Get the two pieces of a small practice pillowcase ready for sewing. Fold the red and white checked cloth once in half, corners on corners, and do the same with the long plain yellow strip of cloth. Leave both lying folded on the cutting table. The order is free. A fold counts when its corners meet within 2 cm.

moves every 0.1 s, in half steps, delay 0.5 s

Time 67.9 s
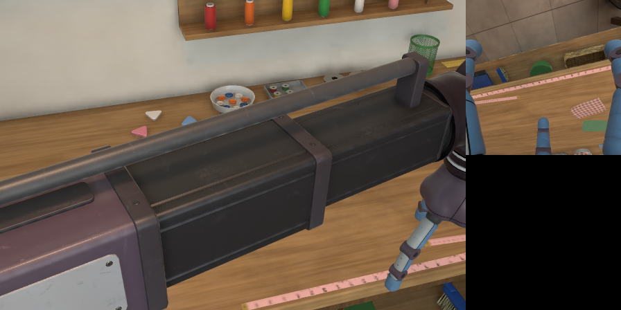C537 R568635370500600500413500550142t500418647i571541647m429541647e546573358

hold
R489500511500504500500t500506500i495497500m505497500
R475500529500510500500t500512500i490494500m510494500
R452500554500520500500t500511500i490494500m510494500
R433500576500528500500t500509499i491495499m509495499
R420500590500534500500t500506500i491495500m509495500
R415500597500536500500t500505500i490495500m510495500
R415500597500536500500t500506500i490494500m510494500
R415500597500536500500t500507500i490494500m510494500
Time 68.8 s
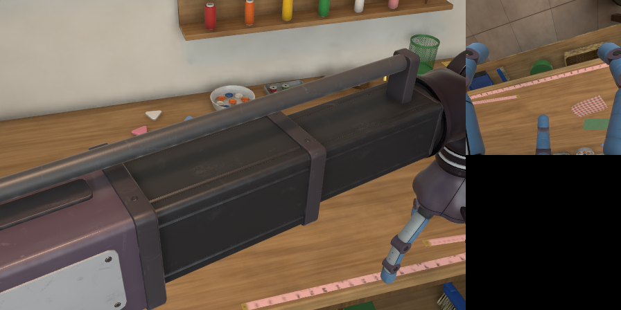C537 R565635373500600500415500553129t500427647i563536647m437536647e544573360

R415500597502536502500t500508500i490494500m510494500
R415500597502536502500t500508500i490494500m510494500
R417500596502536502500t500508500i490494500m510494500
R417500596500536500500t500508500i490494500m510494500
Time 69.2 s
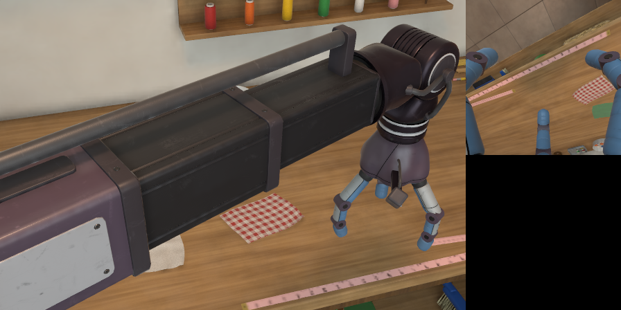C537 R551635390501600500429501570106t500436647i551530647m449530647e533573373

R415500597500536500500t500508500i489494500m511494500
R415500597500536500500t500511500i490494500m510494500
R415500597500536502500t500512500i495497500m505497500
R417500596500536502500t500512500i496498500m504498500
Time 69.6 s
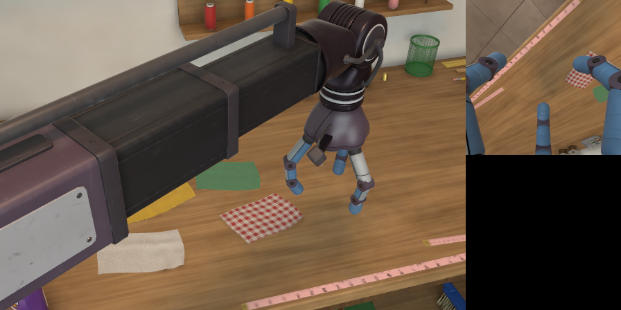C537 R535635409500600500447500585080t500446647i539523647m461523647e519573389

R426500585502532502500t500509500i499499500m501499500
R440500568502526500500t500508497i488493495m512493495
R461500543502516500500t500502500i499500500m501500500
R482500520500508500500t500504499i496498498m504498498
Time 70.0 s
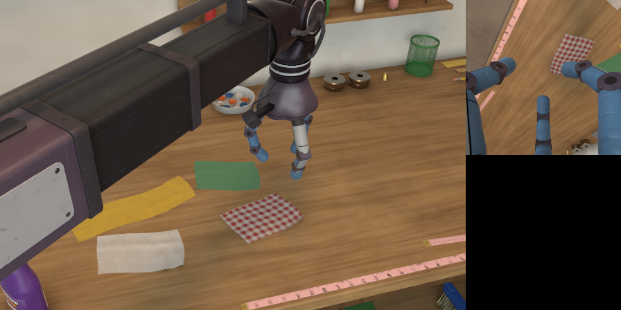C537 R519634427501600499469501595054t500458647i527516647m473516647e506573405

Rt500511497i489494495m511494495
Rt500500501i502501501m498501501
Rt500497502i507504503m493504503
hold
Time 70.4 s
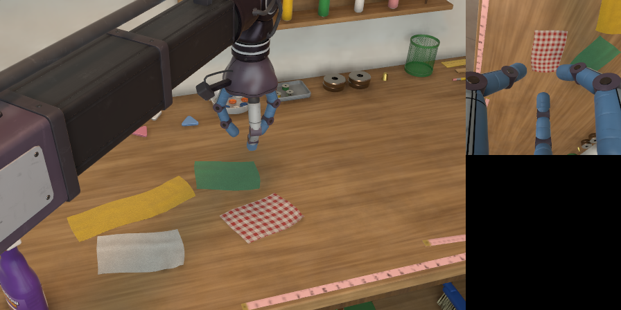C537 R506635442500600500488500599035t500470645i520511645m480512645e495573420

R500504500
R500512500e502512498
R500524500e502524500
R500536500e502536500
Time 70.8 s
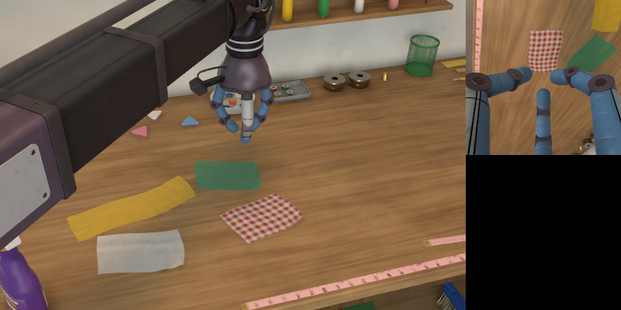C537 R505634444500600500490500599028t500474645i518510644m482510644e493573422

R500548500e500544500
R500558500e500550500
R500566500e500552500
R500566500e502552500
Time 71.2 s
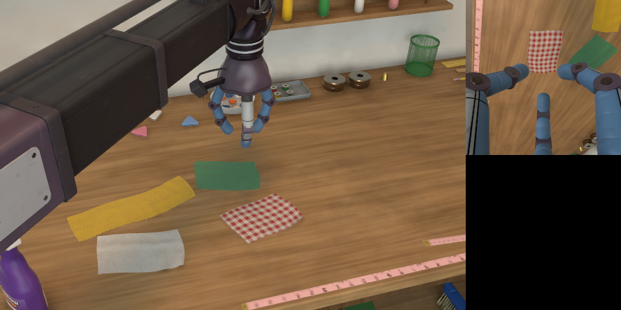C537 R505636444500600500490500599040t500472647i524514647m476514647e493574422

R500564500e502552500
R500566500e502550500
R500566500e502552500
R500564500e502552500
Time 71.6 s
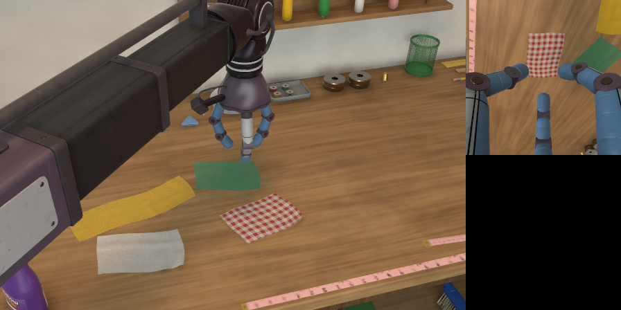C537 R505644444500600500490500599040t500472647i524514647m476514647e493582422

R500564500e502552500
R500564500e502552500
R500566500e502552500
R500566500e500552500
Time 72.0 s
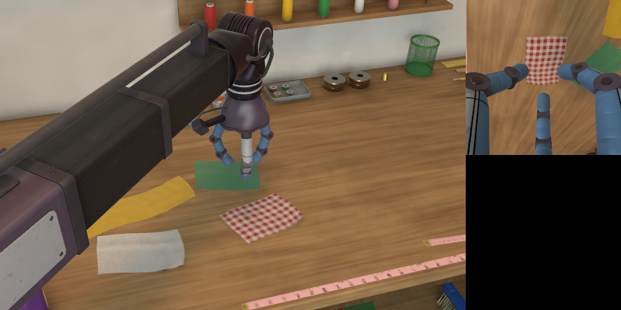C537 R505654444500600500490500599040t500472647i524514647m476514647e493592422

R500564500e502552500
R500564500e502552500
R500564500e502552500
R500562500e502552500
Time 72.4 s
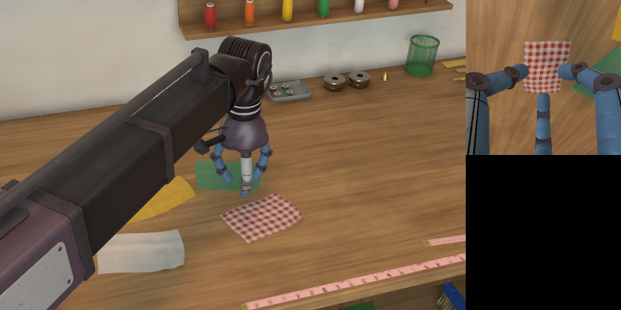C537 R505664444500600500490500599040t500472647i524514647m476514647e493602422

R500554500e502552500
R500540500e502540500
R500522500e502522500
hold
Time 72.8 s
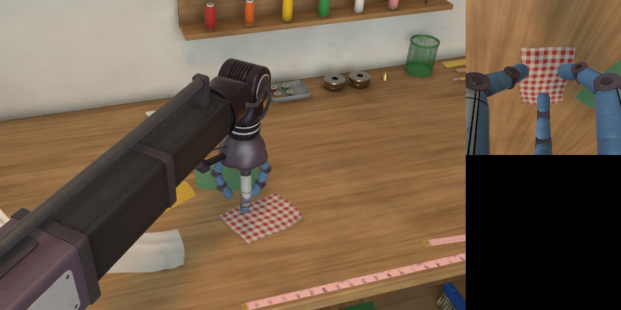C537 R505674444500600500490500599040t500472647i524514647m476514647e493612422

hold
hold
R495500505500498500500
R491500507500496500500
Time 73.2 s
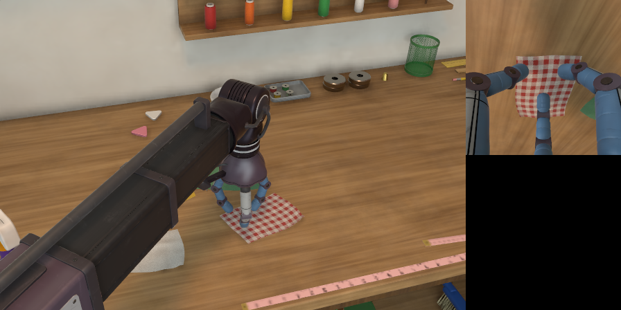C537 R505683444500600500490500599040t500472647i524514647m476514647e493621422

R491500507500496500500
hold
hold
hold
R500506500
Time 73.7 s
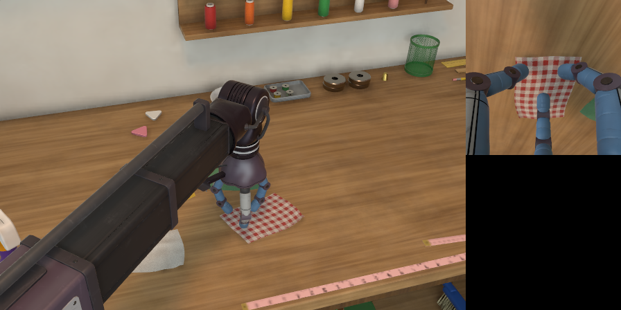C537 R505683444500600500489500599040t500472647i524514647m476514647e493622422

R500518500e500518500
R500536500e500534500
R500546500e500546500
R500544500e500544500
R500530500e500530500
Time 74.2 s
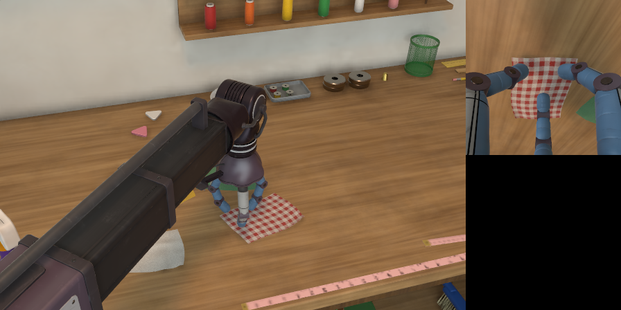C537 R504683445500600500488500599040t500472647i524514647m476514647e492622423

hold
Rm499500501
hold
Rt500503499i495496499m505496499
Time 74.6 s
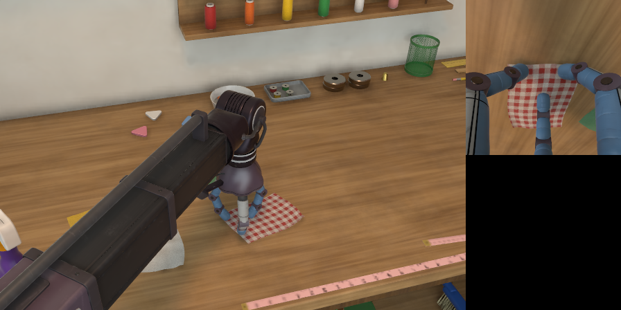C537 R504690445500600500488500599040t500472647i524514647m476514647e492627423

Rt500509497i489492496m511493496
Rt500514495i483489493m516490493
Rt500516495i483490492m517490492
Rt500520490i477486484m524486484
Rt500519490i479488485m521488485
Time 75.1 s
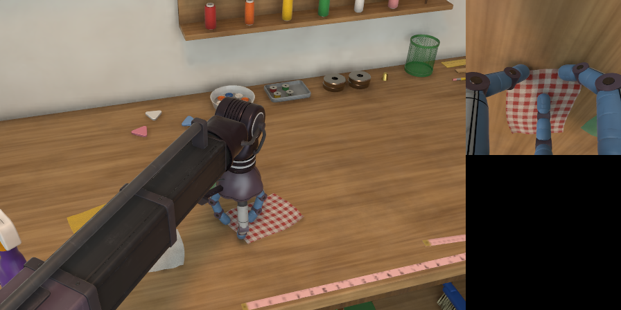C537 R504692445501600500488500599040t500473646i524515645m476515645e492631423

Rt500517491i479489485m521489485
Rt500517491m522489485
Rt500519489i477488483m523488483
Rt500521488i476487482m525487482
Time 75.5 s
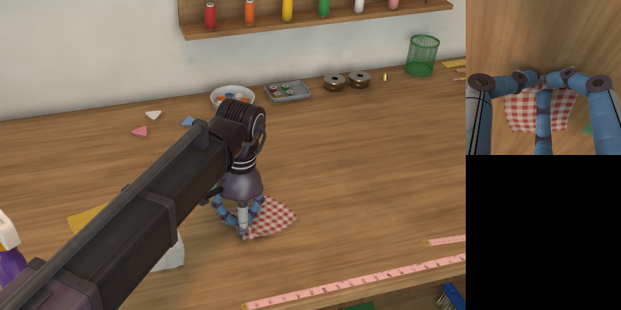C537 R504693445500600499488501599007t500486641i508505639m491505639e492631423

Rt500522487i475487481m526486481
Rt500523486i474486480m527486480
R500494500t500523485i474486478m528485478e500492500
R500478500e500478498
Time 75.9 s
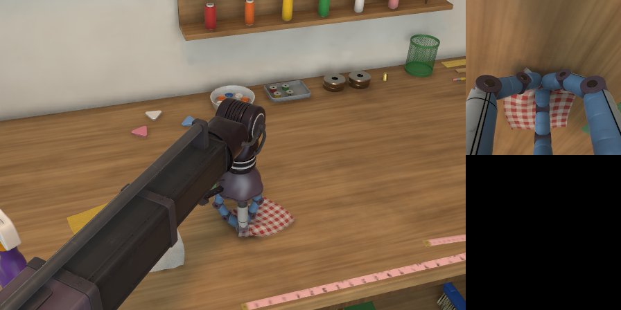C537 R504693445500600500488500599001t500490642i507503639m492503639e492631423

R500460500t500523484i473485477m528484476e500460498
R500444500e500450500
R500436500i473485476e500448500
R500436500e500448500
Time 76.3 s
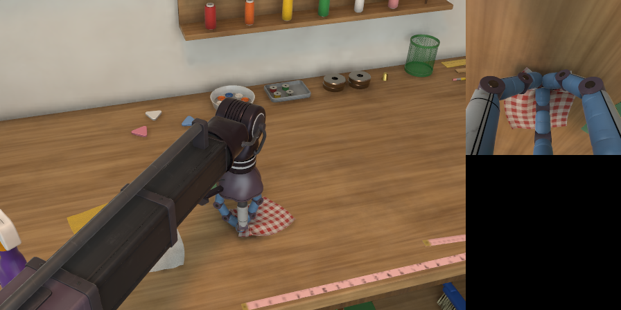C537 R504692445500600500488500599001t500491643i506503641m492504641e492631423

R500440500e500448500
R500454500e500454500
R500472500e500472500
hold
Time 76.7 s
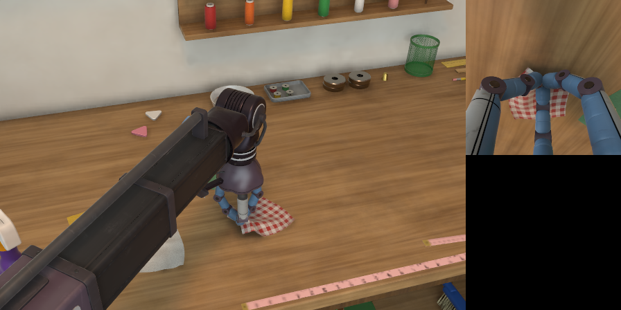C537 R504686445500600500488500599001t500491644i506503642m492504642e492625423

hold
R500502500
Rm529485476
R500500500509500487500
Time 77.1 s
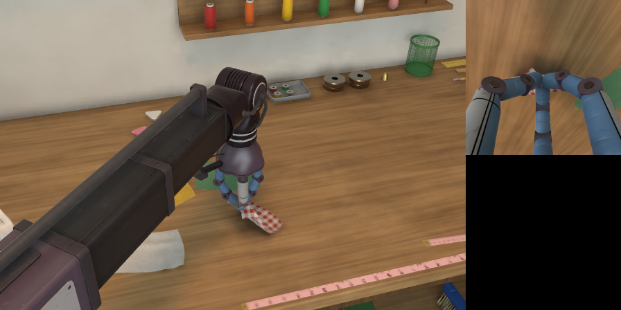C537 R504677445500600500488500599001t500491644i506503642m492503642e492615423

R498494498519500470500
R493486495527500457500t500524483
R493474495531500452500
R496466496531500452500
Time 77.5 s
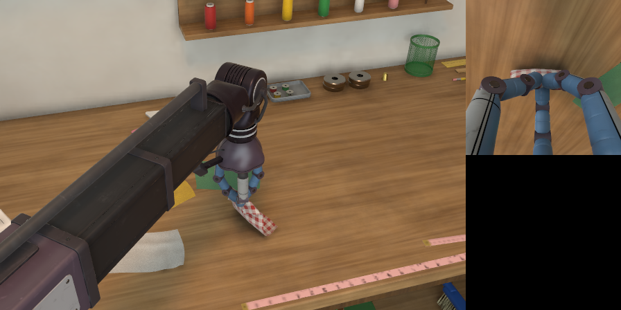C537 R504675445500600500488500599001t500491644i506503642m492503642e492614423

R496456498531500454500
R498456500526500461500
R500458500520500467500
R507466505515500476500
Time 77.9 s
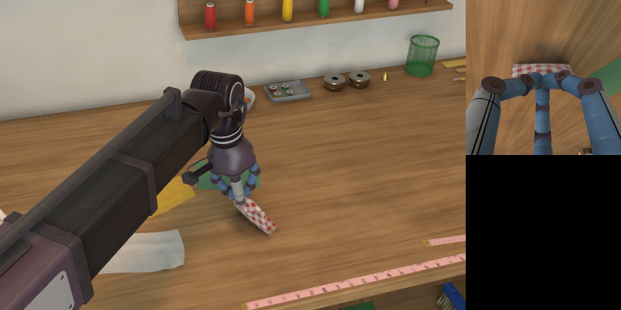C537 R504674445520597511487491599001t500491644i506503642m492503642e483614417

R513474507512500482500
R522486514m529485475
R530500519500500500500
R539510526495500507500
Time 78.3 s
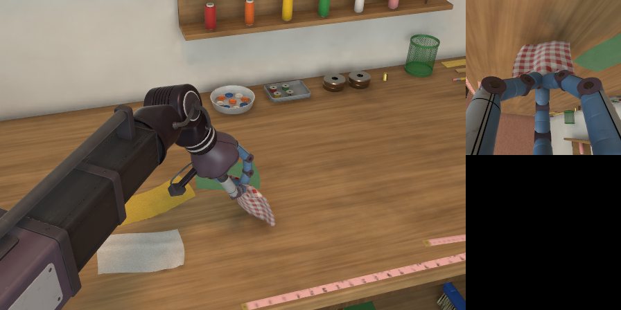C537 R504666445545585527483478596001t500491644i506503642m492503642e468614406

R546518529491500511500
R548522531490500515500
R548526531488500520500
R546530529485500524500
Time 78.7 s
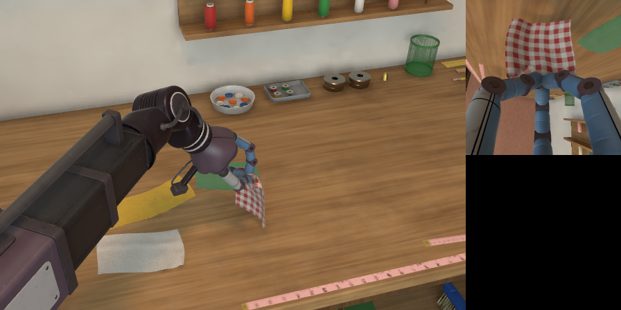C537 R507662447554578533480474594000t500491644i506503642m492503642e464614403

R543532527483500528500
R539532524480500533500
R533530520478500535500
R524526517476500537500
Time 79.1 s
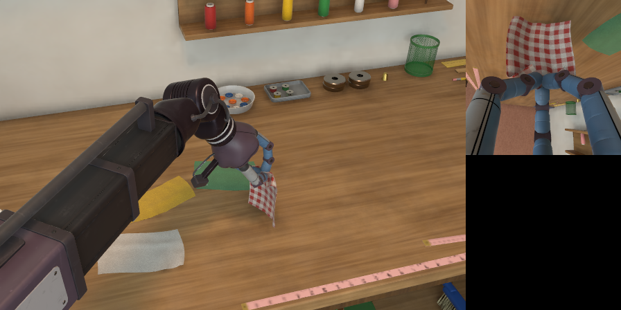C537 R515665452547583528482477596001t500491644i506503642m492503642e474614411

R520520512478500535500
R513514509478500535500
R509508505480500533500
R504504504485500524500
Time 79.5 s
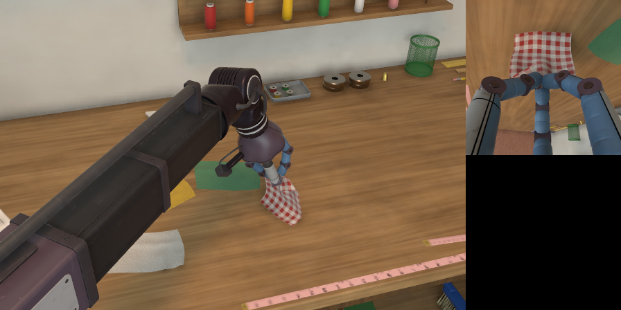C537 R523671456531593518486485598000t500491644i506503642m492503642e490614422

hold
hold
hold
hold
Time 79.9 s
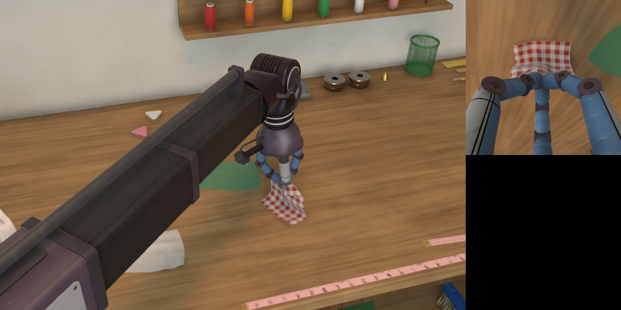C537 R525675458508600505488496599000t500491644i506503642m492503642e506614433

hold
R500502500
R500512500e502512502
R500528500e502528502
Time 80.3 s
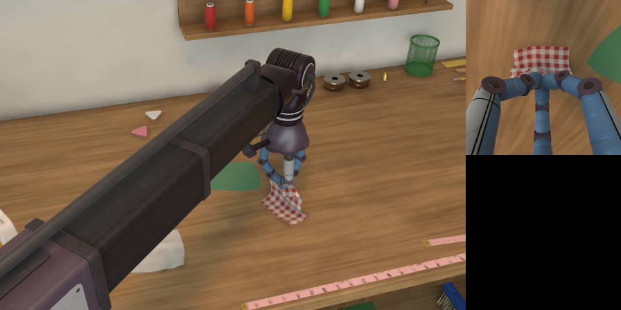C537 R526675458500600500488500599000t500491644i506503642m492503642e512614437

R500542500e502542502
R500544500e502544502
R500532500e502532502
hold
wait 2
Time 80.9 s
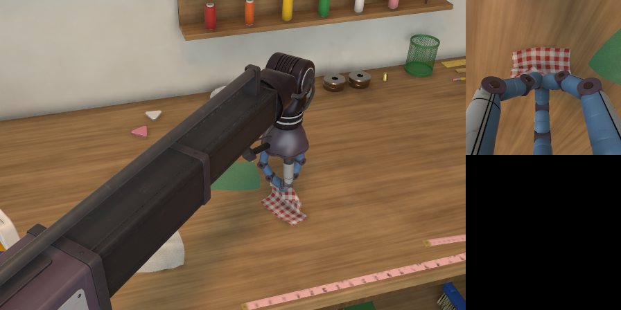C537 R525679458500600500488500599000t500491644i506503642m492503642e512616437

hold
hold
hold
hold
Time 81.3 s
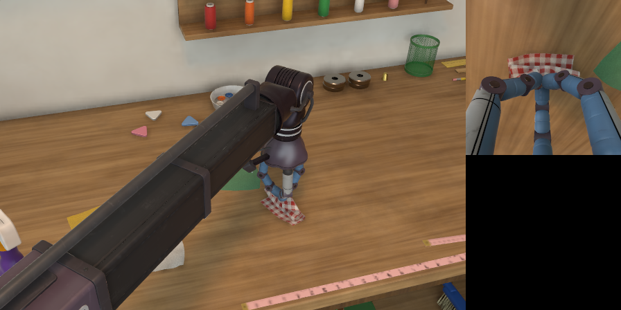C537 R525684458500600500488500599000t500491644i506503642m492503642e512622437

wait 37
R500492500e502492502
R500476500e502476502
R500460500e502460502
R500452500e502452502
R500458500e502458502
R500472500e502474502
hold
hold
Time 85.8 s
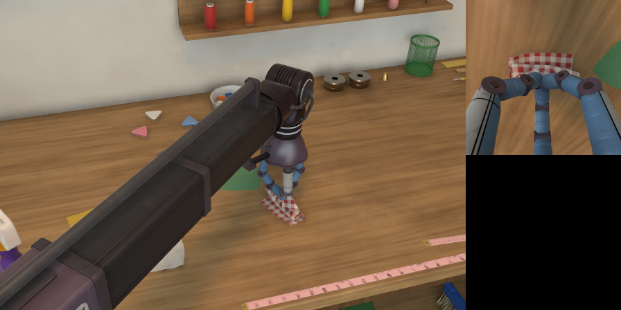C537 R525682458500600500488500599000t500491644i506503642m492503642e512621437

hold
R502500500498500518500
R504494502498500536500
R508488501498500551500
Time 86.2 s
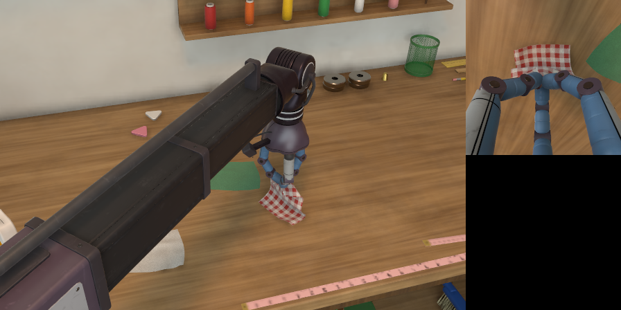C537 R525674458500600500488500599000t500491644i506503642m492503642e512613437

R508478501498500553500
R506470499498500551500
R506464499497500547500
R506466501499500540500
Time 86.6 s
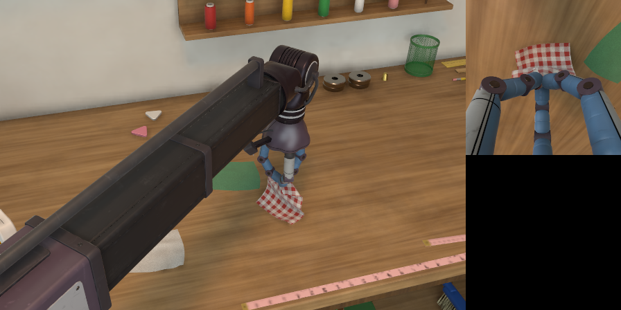C537 R525674458494600500488500599000t500491644i506503642m492503642e513613437

R506468503498500532500
R511474507499500524500
R517482510500500518500
R524492515501500508500
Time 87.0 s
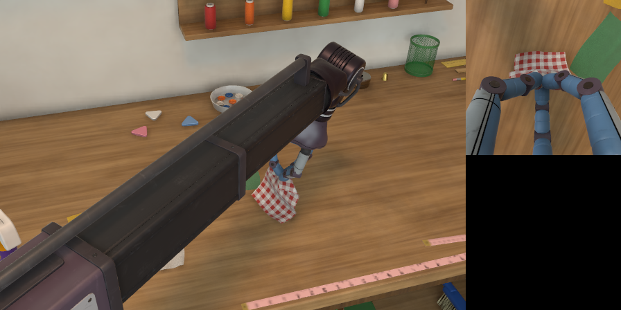C537 R526670458462593499489496599000t500491644i506503642m492503642e531613439

R530502519500500498500
R537508524499500490500
R541514527500500486500
R544518529502500482500
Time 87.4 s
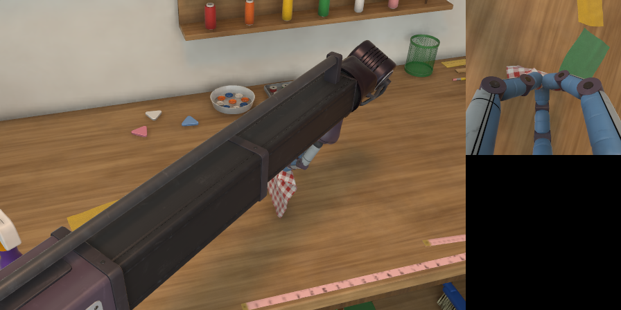C537 R527664459445583499489495599000t500491644i506503642m492503642e544613440

R544522529501500478500
R541524527501500474500
R537526526500500470500
R529526521502500466500
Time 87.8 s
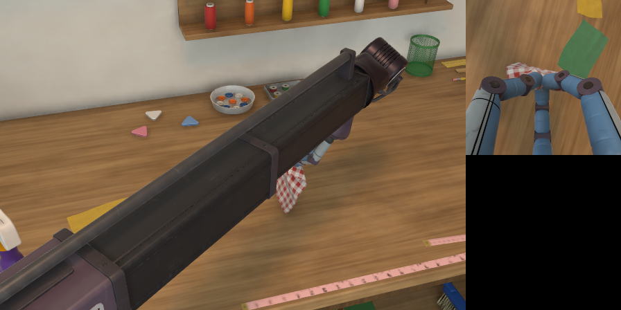C537 R533665463446584499489495599000t500491644i506503642m492503642e550613444

R522524518502500464500
R514520512501500462500
R511516507501500462500
R504510504501500462500
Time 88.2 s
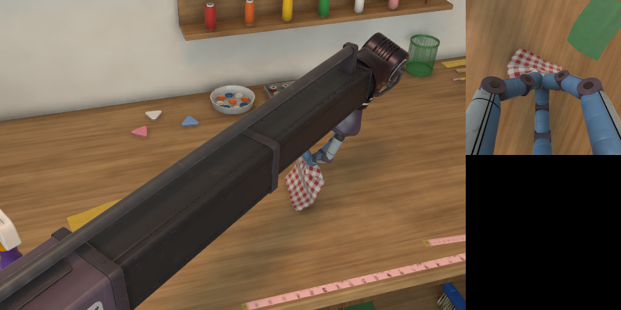C537 R541669468458591499489496599000t500491644i506503642m492503642e551613449

R500506502502500466500
R498502502501500478500
hold
hold
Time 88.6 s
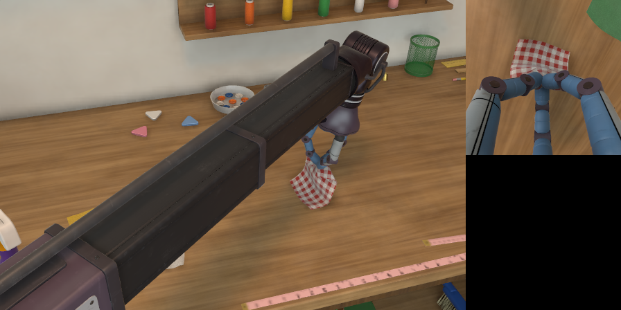C537 R546673471481598499488498599000t500491644i505503642m492503642e544613451

hold
hold
R506500501500504498500
R513500505500508498500
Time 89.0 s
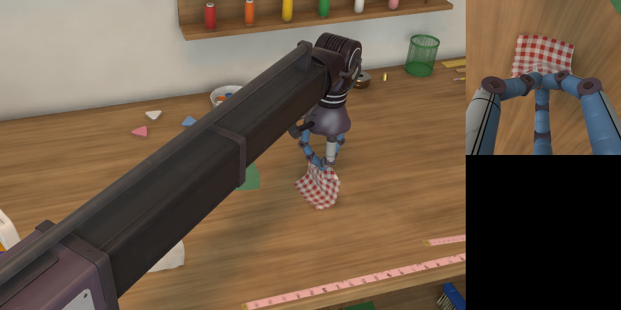C537 R547674471499600500488500599000t500491644i505503642m492503642e533613451

R521500510500512500500
R526500513500514500500
R523500511500514500500
R517500508500512500500
R511500505
